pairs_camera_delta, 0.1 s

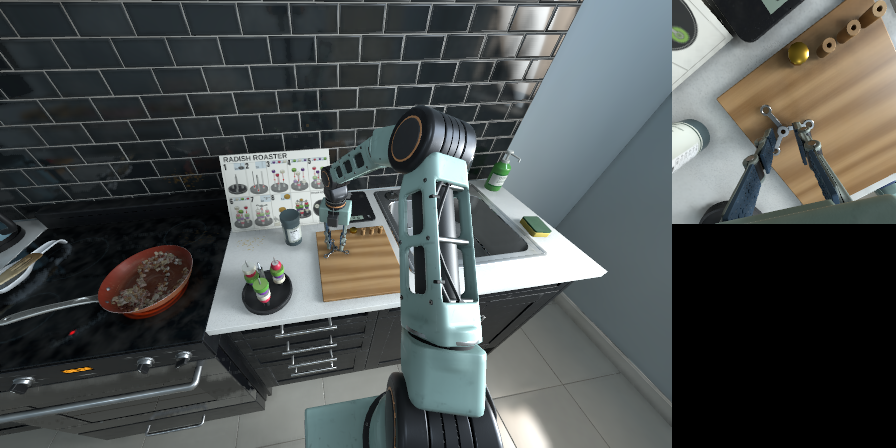R -2 72 852, -1 74 67, 98 14 -15, 32. Base. Camera 670, 0 -74 -67

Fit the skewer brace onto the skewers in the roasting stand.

position x=+0 y=+6 z=+5 rotation rx=+0.2 ry=+0.0 rz=+0.0 | base forward=+0 left=+0 turn_left=+0.0
